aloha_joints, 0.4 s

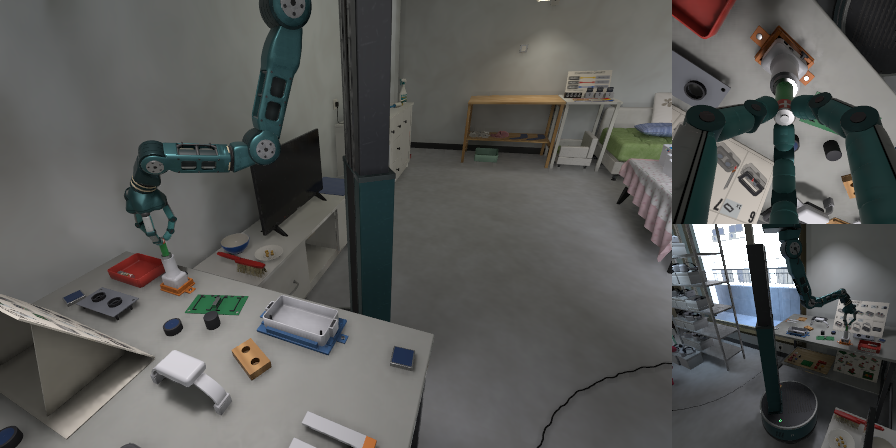R joints -18 14 88 -26 -71 -137, 505 88 176, 0 0 -100, -92 39 0, 12, tips 0 -14 152, 13 8 152, -12 7 152. Torso joints 838. Base. Camera 130 938 601, -13 -87 -47, -98 18 -6
[-0.311, 0.240, 1.529, -0.461, -1.239, -2.396, 0.08, 0.000, -0.014, 0.152, 0.013, 0.008, 0.152, -0.012, 0.007, 0.152, 0.838, 0.000, 0.000, 0.000]

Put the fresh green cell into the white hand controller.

[-0.313, 0.238, 1.409, -0.485, -1.132, -2.334, 0.00, 0.000, -0.003, 0.147, -0.001, -0.002, 0.143, 0.000, 0.000, 0.145, 0.838, 0.000, 0.000, 0.000]
